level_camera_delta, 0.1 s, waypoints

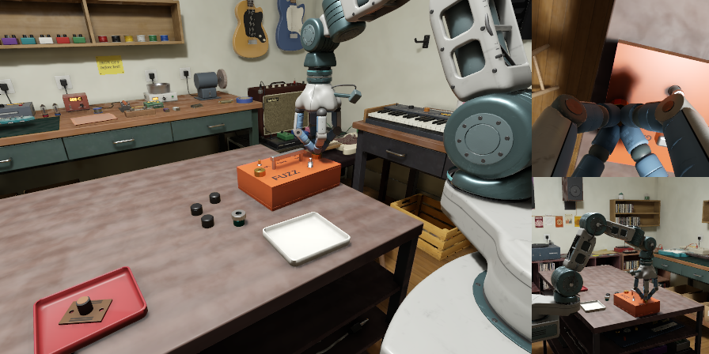R 125 249 751, 0 100 0, -100 0 -4, 5, tips 0 -12 156, 12 0 156, 0 12 156, -13 0 156. Base. Camera 1222, -1 41 91, 100 3 0

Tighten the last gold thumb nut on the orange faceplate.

R501500500500464500499t500499500i499500499m500499499r502500499
